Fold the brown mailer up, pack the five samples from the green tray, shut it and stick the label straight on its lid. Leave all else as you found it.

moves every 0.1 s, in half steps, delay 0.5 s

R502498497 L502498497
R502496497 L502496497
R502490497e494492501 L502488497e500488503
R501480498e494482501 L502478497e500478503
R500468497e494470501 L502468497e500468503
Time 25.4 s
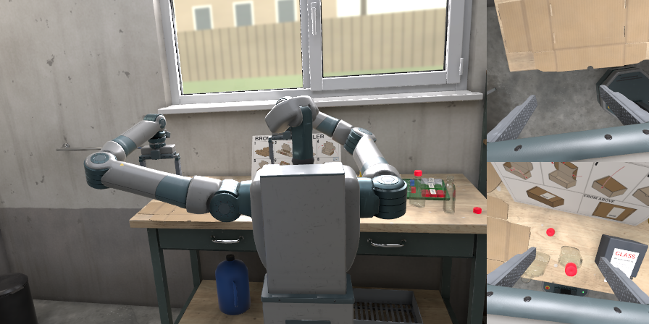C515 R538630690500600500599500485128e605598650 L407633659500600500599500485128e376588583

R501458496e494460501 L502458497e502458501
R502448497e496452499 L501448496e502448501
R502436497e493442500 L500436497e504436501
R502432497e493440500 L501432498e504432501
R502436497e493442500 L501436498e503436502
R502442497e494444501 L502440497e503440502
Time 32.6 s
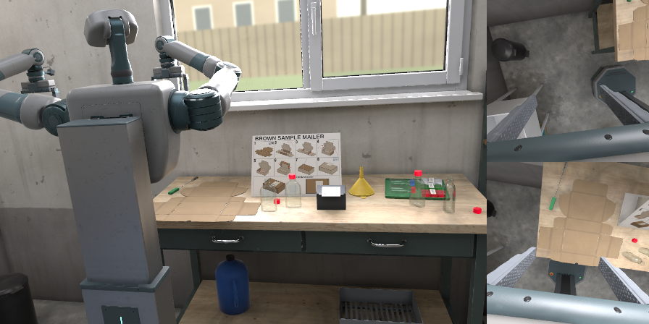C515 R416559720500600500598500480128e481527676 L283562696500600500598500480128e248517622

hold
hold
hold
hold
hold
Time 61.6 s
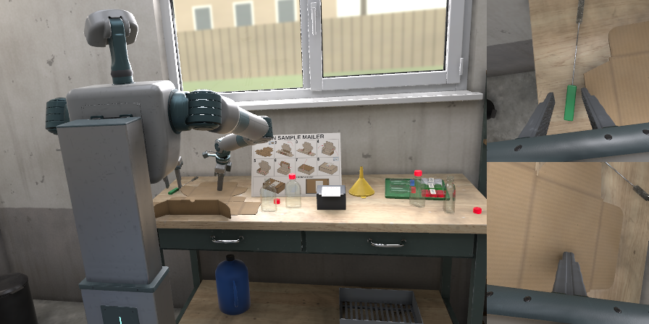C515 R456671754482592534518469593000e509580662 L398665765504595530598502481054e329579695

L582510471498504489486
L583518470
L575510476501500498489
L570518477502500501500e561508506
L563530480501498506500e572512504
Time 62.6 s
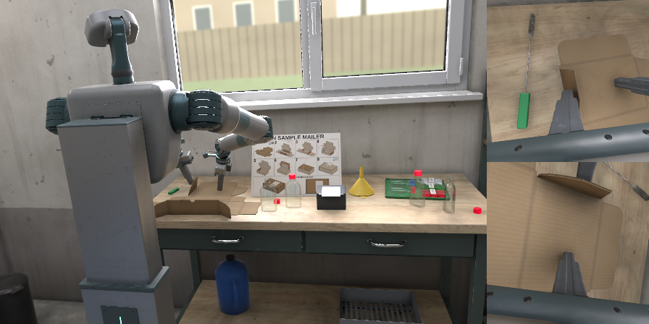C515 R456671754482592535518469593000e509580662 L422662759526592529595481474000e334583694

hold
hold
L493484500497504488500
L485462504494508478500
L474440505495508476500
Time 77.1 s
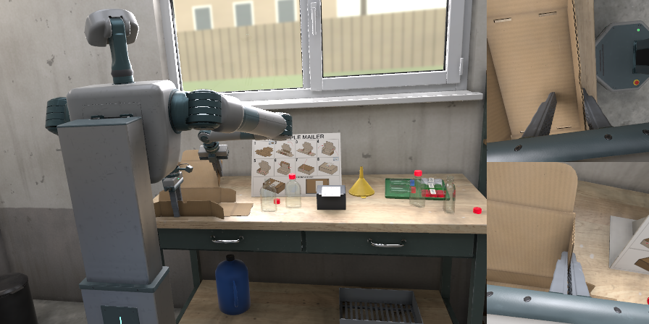C515 R460643725510580559599500483003e529579650 L415672683504600499485499401047e330586692

R488564443528498496500e483574460
R492550464
R493542480500498500500
hold
R496524495
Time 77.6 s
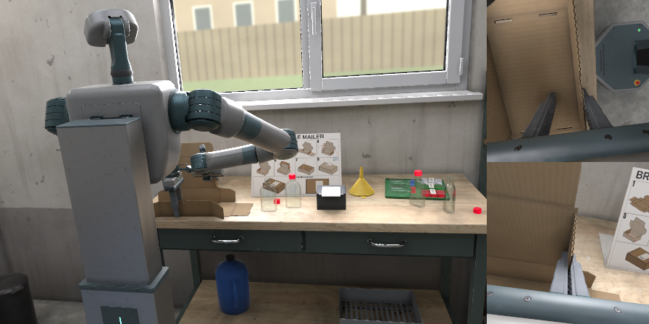C515 R457643708515544589599500484003e529596640 L415672683505600499485500401048e330586692

hold
hold
R501498516479498504500
R504478535468498506500
R507468558460498507500e522420541
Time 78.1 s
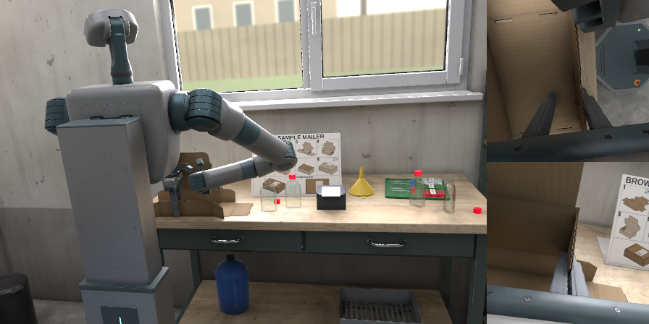C515 R456648704515535592599500484003e527602637 L415672683505600499485500401048e330586692

R509462572462498507500e516414545
R513460582468500506500e508418543
R517462588472502504500e502424541
R520472587476504502500e494438538
R520480583483504502500e489452532
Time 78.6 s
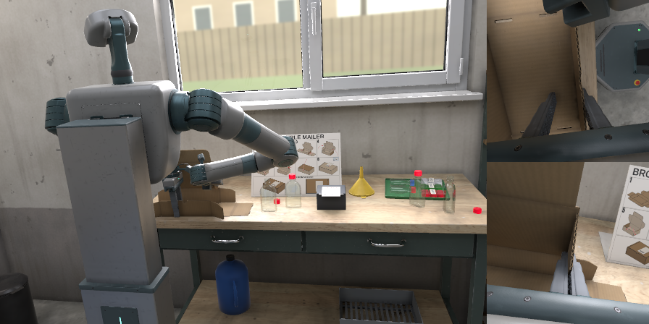C515 R456647706514548587599499485002e529598638 L415672683505600499485500401048e330586692

R520486563492504501500
R515492544502504501528
R515490526
hold
hold
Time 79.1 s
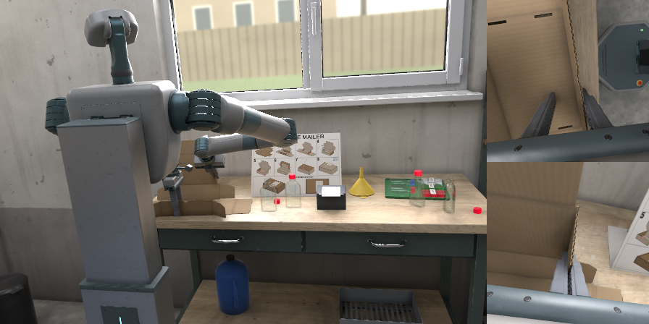C515 R457643722510572569599500487002e530580649 L415671685505600501485502401049e330585692

R500496497503502500503
R496468479
R494436455500500500500
R496420429493498502500e526456495
R500430410482496507487e537448488
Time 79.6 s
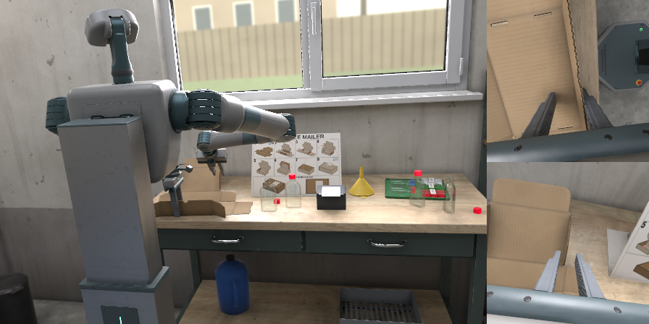C515 R459641727510572568599500485030e530578650 L415672684505600500485501401049e330586692

R515472394462494514500
R527518380443492522477
R534550371432492527500
R532564361427492528473
R522568357429494524500e549496444
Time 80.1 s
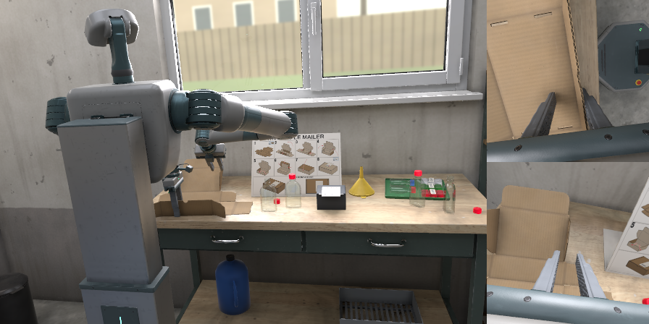C515 R459631718509574567599501486033e533573649 L415672684505600500485500401049e330586692

R511568356434496521494e534506455
R490562357444498515500e516518472
R467552360457500510500e501530486
R440540370471500506500e484538505
R425532386e471542518
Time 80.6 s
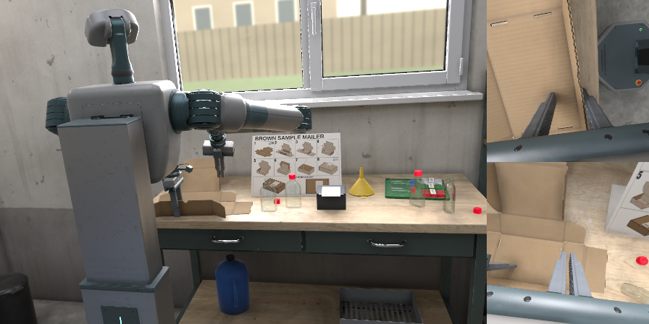C515 R465639693493595531599511488002e546569637 L415672684505600500485501401049e330586692

R434550415
R454576445
R476600472
R494606491
R523586512
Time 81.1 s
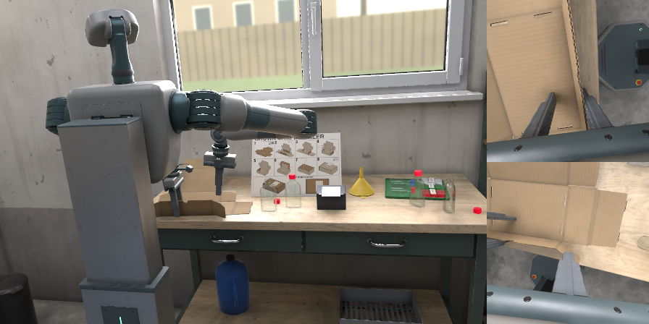C515 R458649666486599504598514485000e546574635 L415672684505600500485501401049e330586692

R546558532
R562528551e524482481
R561510566e520472493
R540500580e502474514
R514494588e483482532
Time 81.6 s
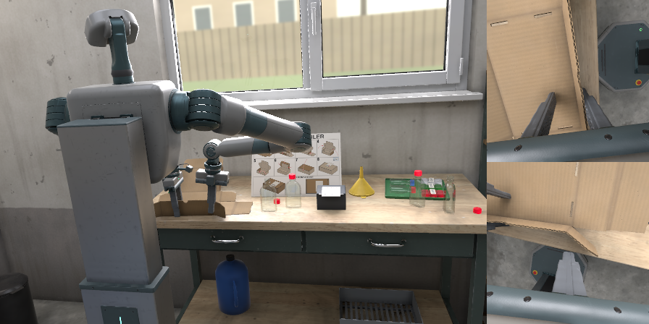C515 R454667660486599502598514485000e542586633 L415672684505600500485501401049e330586692

R479492584e462494551
R451492576e446502562
R426494552
R414496525
R414498495
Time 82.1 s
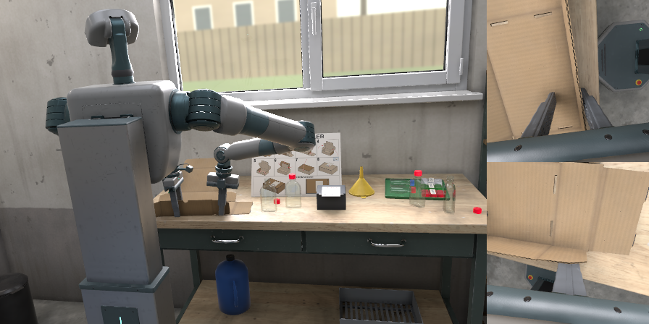C515 R463670672486599502598514485000e545583631 L415672684505600500485501401049e330586692

R422498471
R447498470
R471498478
hold
hold
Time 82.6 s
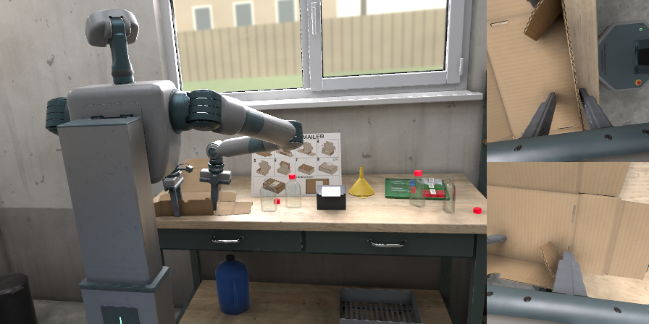C515 R450669683486599502598514485000e533584644 L415672684504600500485500401049e330586692

hold
hold
R522502514
R552498534
R583486540500500500500e548464476
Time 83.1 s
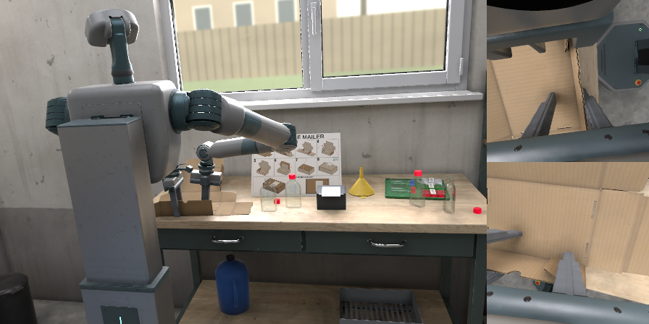C515 R444669680487599503598513485000e530586645 L415672684505600500485500401049e330586692

R596466535506500499510
R586432529514500495509
R567400538524500491514
R541392566541502486500
R522402597556504479512
R505426624570504477500e482488524
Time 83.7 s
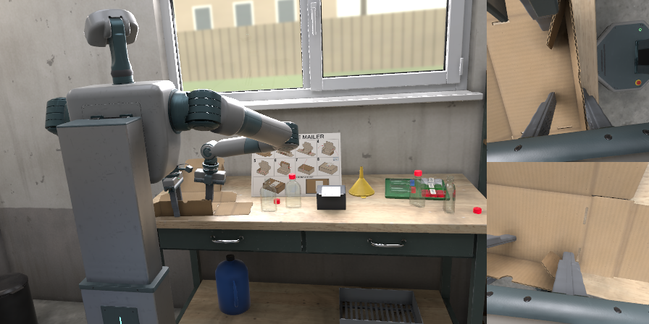C515 R452668684487599503598514485000e536582642 L415672684505600500485500401049e330586692

R491446638578506476513e464516531
R484458645582506477500e452534534
R480464643582506477505e443552532
R482478634574504481500e442556527
R489496624559504484500e446554522
